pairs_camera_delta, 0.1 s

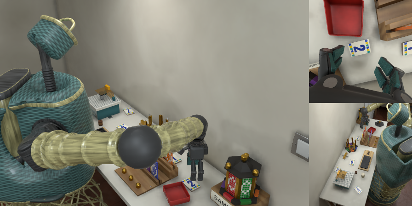R 174 292 1386, 2 88 47, -5 -47 88, 92. Base. Camera 1789, -2 -88 -47

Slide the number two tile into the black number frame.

position x=-1 y=+1 z=-2 rotation rx=-0.2 ry=-7.9 rz=-4.2
